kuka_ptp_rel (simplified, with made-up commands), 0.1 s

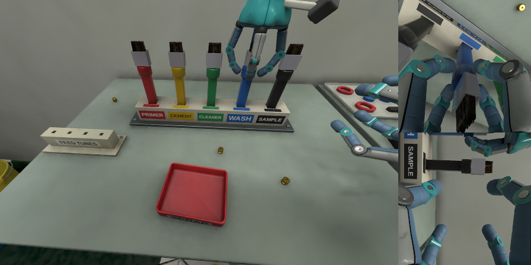R joints -15 37 -22 130 29 -12 42, 384 -186 142, 82 57 -7, 44 -54 72, 68, tips 0 -41 123, 41 0 123, 0 41 123, -41 0 123. L joints 98 15 -94 69 -76 73 -112, 476 -20 143, 0 1 -100, -100 3 0, 31, tips 0 22 124, 23 0 123, 0 -23 123, -23 0 123. Torso joints 525. Base. Head 12 46. Camera 155 17 269, 68 15 -72, 22 -98 0

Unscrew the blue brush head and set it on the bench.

R: GRIP(68.1)
L: PTP_REL {A1 0.07, A2 -0.03, A3 -0.07, A4 -0.02, A5 0.12, A6 -0.02, A7 1.60}
L: GRIP(22.4)
L: SET_thumb({thumb_x 0.0, thumb_y -2.5, thumb_z 0.1})
L: SET_index({index_x -1.4, index_y 0.0, index_z 0.1})
L: SET_middle({middle_x 0.0, middle_y 1.6, middle_z 0.1})
L: SET_ring({ring_x 1.8, ring_y 0.0, ring_z 0.0})
